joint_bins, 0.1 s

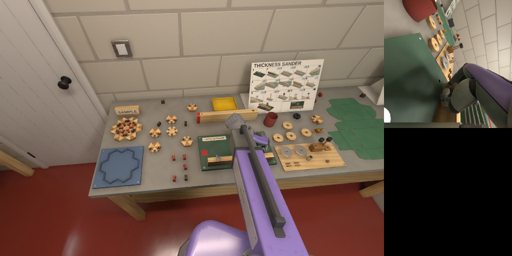R joints -19 74 94 -50 -99 81, 557 17 45, -37 -36 -86, 41 -89 20, 0, tips 14 33 121, 16 64 122, 7 32 76, -8 28 69, -17 30 58. Torso joints 697. Base. Camera 26 197 829, 57 20 -80, 33 -94 0

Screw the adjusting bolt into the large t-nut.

140 133 135 157 124 103 9 128 126 128 128 130 129 128 128 128 128 128 128 128 128 128 128 128 128 128
